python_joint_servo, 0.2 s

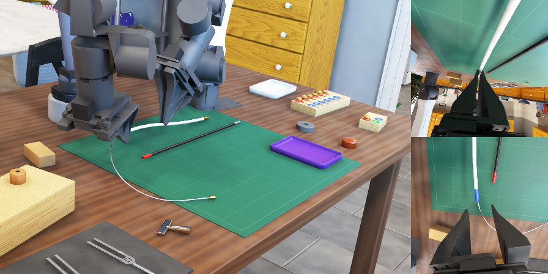R joints 40 3 120 54 76 102, 230 -47 55, -12 21 -97, 87 49 0, 43. L joints 52 -39 156 22 76 -15, 174 104 38, 20 -65 -73, 96 30 -1, 5. Camera 1035 -569 445, -69 62 -37, 64 76 10
right.servo_j([0.706, 0.057, 2.091, 0.941, 1.331, 1.776])
right.gripper.move(0.043)
left.servo_j([0.907, -0.683, 2.730, 0.384, 1.321, -0.268])
left.gripper.move(0.005)

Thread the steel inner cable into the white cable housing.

right.servo_j([0.601, 0.196, 1.966, 1.008, 1.328, 1.494])
left.gripper.move(0.000)
